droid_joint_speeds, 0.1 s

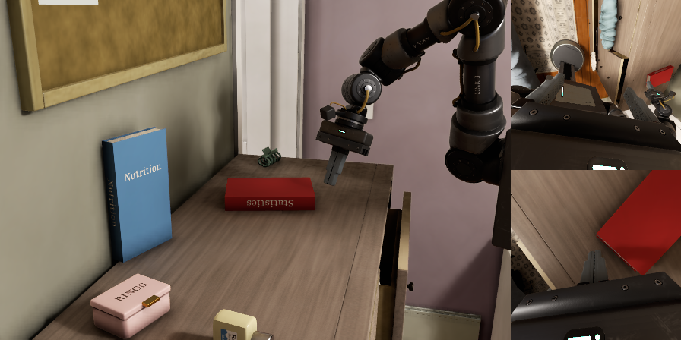R joints 156 -10 105 137 50 21 130, 352 -463 62, 39 -8 -92, 10 -99 13, 0. L joints 162 10 -138 70 82 98 -50, 368 68 348, 3 -27 -96, 21 -94 27, 110. Torso joints 844. Camera 1321 199 458, -70 -64 -31, -67 74 -1

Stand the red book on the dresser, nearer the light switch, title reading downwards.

[-0.19, 0.22, 0.06, 0.08, 0.00, -0.30, -0.24, 0.95, -0.04, -0.02, 0.03, -0.04, -0.06, 0.02, -0.03, 0.00, -0.001]
